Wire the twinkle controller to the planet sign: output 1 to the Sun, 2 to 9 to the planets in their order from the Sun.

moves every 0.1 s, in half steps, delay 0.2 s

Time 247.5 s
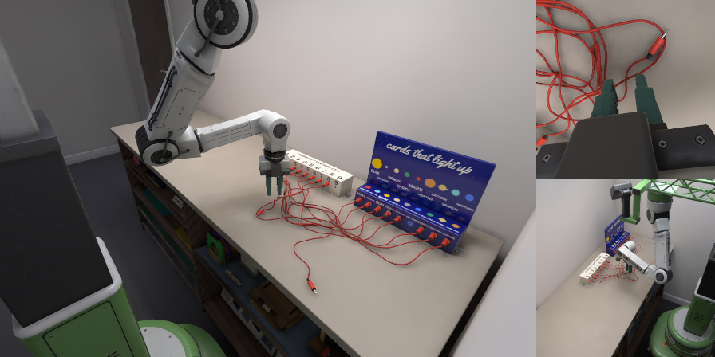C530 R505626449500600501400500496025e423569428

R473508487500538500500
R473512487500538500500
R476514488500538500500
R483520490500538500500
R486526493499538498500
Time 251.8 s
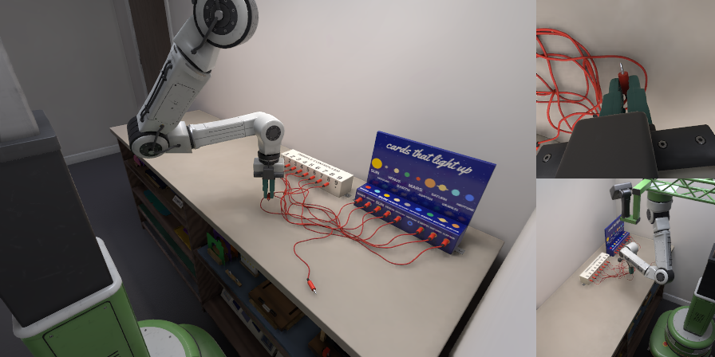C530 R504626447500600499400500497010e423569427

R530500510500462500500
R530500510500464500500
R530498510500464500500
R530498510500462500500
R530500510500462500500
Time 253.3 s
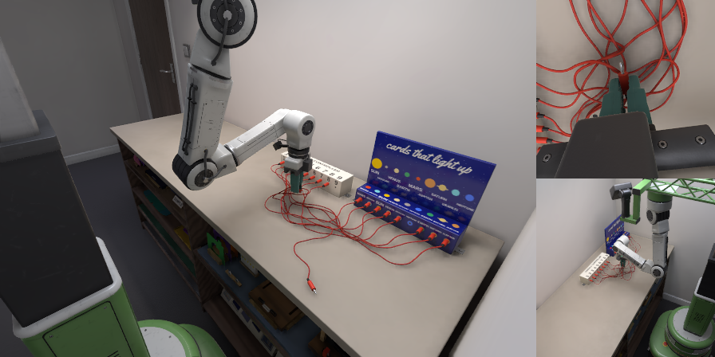C530 R526625455501600500449500414010e453586418

R530500510500462500500
R530500510500462500500
R530498510500464500500
R530498510500464500500
R530500510500462500500
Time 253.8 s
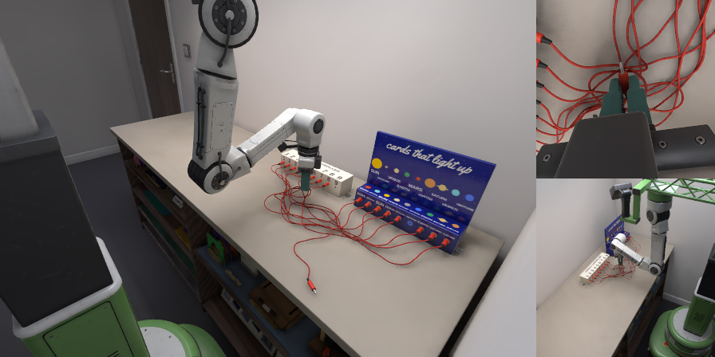C530 R534626457500600500482500402010e463588418

R530500510502462499500
R530502510502462499500
R530504510500462500500
R530504511500462500500
R528506510500462500500
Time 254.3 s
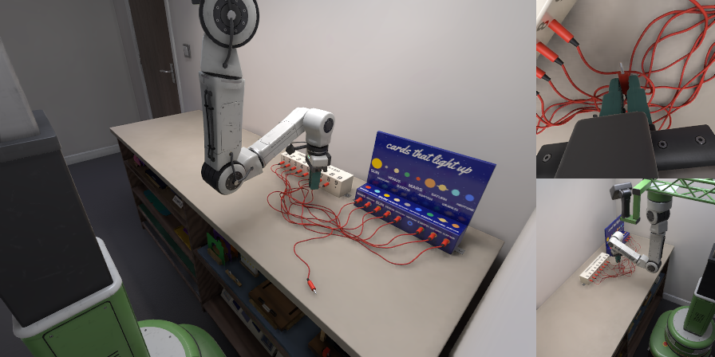C530 R543626460501600500520500402010e473589419

R528508510500464500500
R526510511500464500500
R527512513500462500500
R529516512500466500500
R531520513500472500500
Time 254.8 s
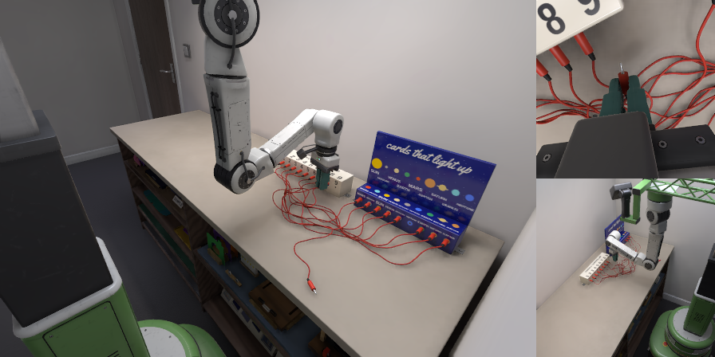C530 R550628463500600500552500414010e481590420

R527522513502484499500
R522520511
R511512506
hold
R500500500
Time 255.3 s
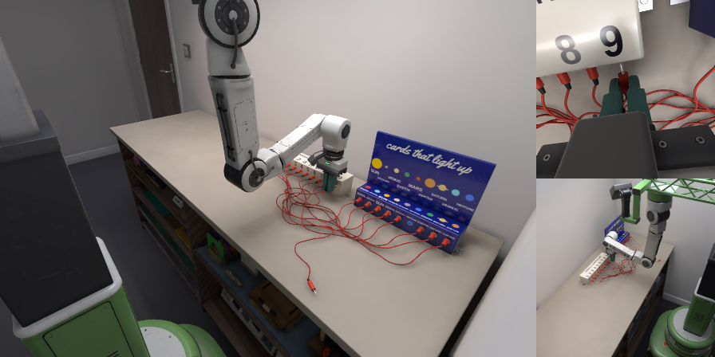C530 R557633466500600501565501424010e486589422

hold
hold
R503498503
R507498508
R513500510499498498500
R514500514
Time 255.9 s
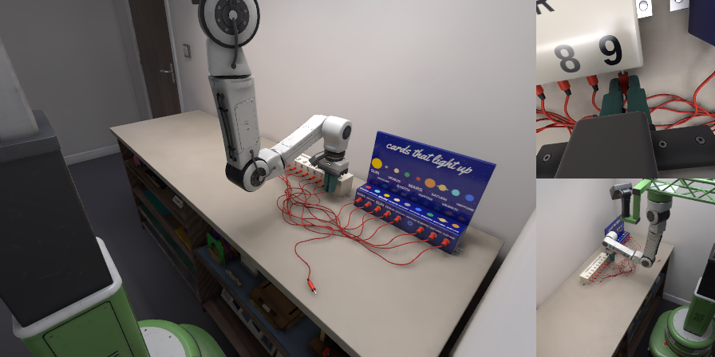C530 R558633467500600501565500424010e487589422

R519498516503500497500
R523496519505500496500
R523494519506500493500
R525494520
R522492517505500491500
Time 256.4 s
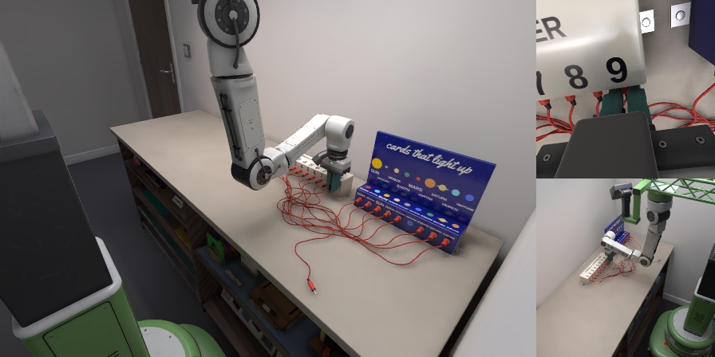C530 R561634469500600501566500425010e490589423

R522492517507500491500
hold
hold
R509496507503500497500
R500498500500500500500
R499500498
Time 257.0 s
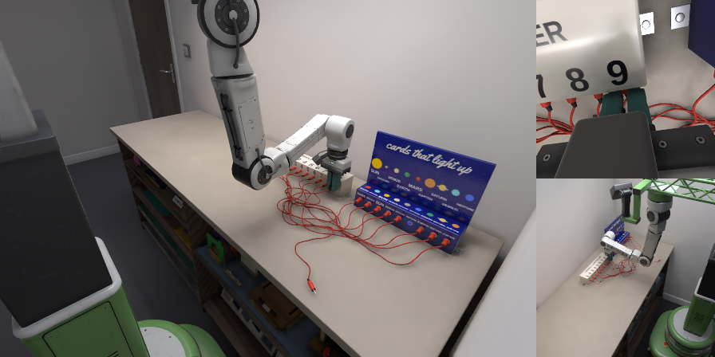C530 R561634469500600500565500424010e491589423

R499500498500500500500
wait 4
R497500497
hold
hold
R500500500500500500500
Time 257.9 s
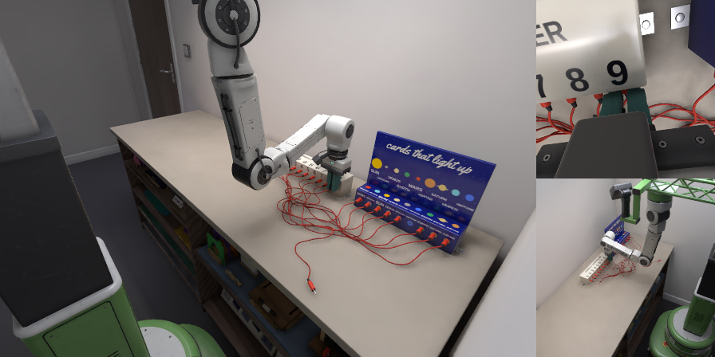C530 R561634469501600501565500424010e491589423

hold
hold
hold
R499498498500500500515
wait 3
R500500500
hold
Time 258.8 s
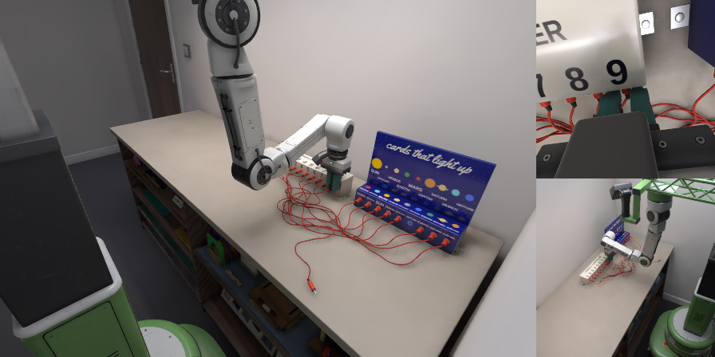C530 R561634469501600501565500424024e491589423

hold
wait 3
R501498502498500501500
hold
hold
hold
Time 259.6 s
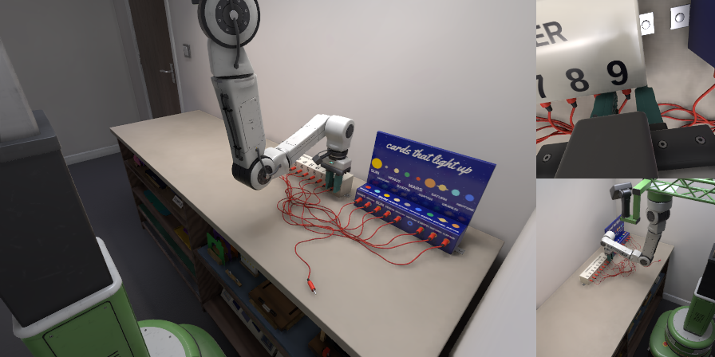C530 R561634469501600500565500424025e491589423

R488486487501500502500
R475474476501502502500
R466468460500512500500
R465470450500524500500
R468476442500534500500
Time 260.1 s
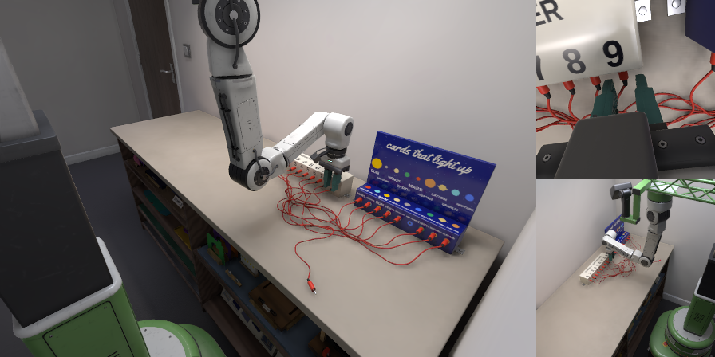C530 R558630466500600500564500423025e489589422

R475484437500538500500
R478492434498538501500
R479498431498536501500
R479500433500536500500
R481500432500538500500
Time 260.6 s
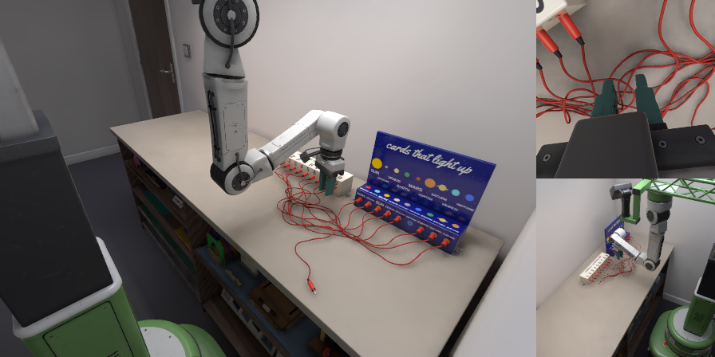C530 R550626450500600500538500407025e476590419

R482498434500538500500
R481500432500538500500
R481500432498536501500
R481500432498536501500
R481500432500538500500
